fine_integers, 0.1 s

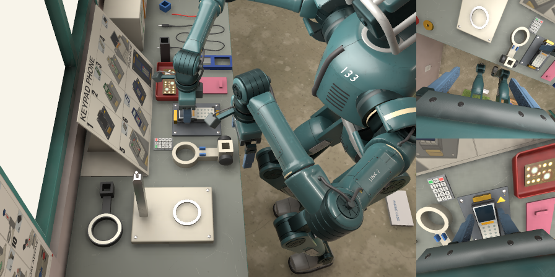R 485 -121 49, 0 0 -100, -15 -99 0, 53. L 393 140 237, 0 0 -100, 0 -100 0, 110. Base. Camera 619 741 1177, -13 -55 -82, -98 18 3
48501,-12121,4903,31290,-2320,35,5342,39262,14011,23747,31415,27,9,11000,0,0,0

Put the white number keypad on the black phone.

48742,-11857,6365,31299,-2316,27,5342,39258,14015,23738,31415,26,6,11000,-17,-19,-2
